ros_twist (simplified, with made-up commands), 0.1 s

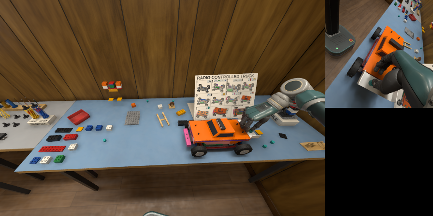R 537 -334 964, -3 -9 -100, -24 97 -8, 18, tips 15 30 124, 24 63 125, 6 64 125, -10 40 66, -21 39 59. Base. Camera 133 13 1395, 72 16 -67, 21 -98 0

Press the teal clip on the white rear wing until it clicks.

twist: {linear: {x: 0.013, y: -0.050, z: 0.023}, angular: {x: 0.29, y: -0.09, z: 0.00}}
gripper: {position: 0.016}
thumb: {thumb_x: 0.000, thumb_y: 0.000, thumb_z: 0.000}
index: {index_x: 0.000, index_y: 0.000, index_z: 0.000}
middle: {middle_x: 0.000, middle_y: 0.000, middle_z: 0.000}
ring: {ring_x: 0.000, ring_y: 0.000, ring_z: 0.000}
little: {little_x: 0.000, little_y: 0.000, little_z: 0.000}
cmd_vel: {linear: {x: 0.000, y: 0.000}, angular: {z: 0.00}}
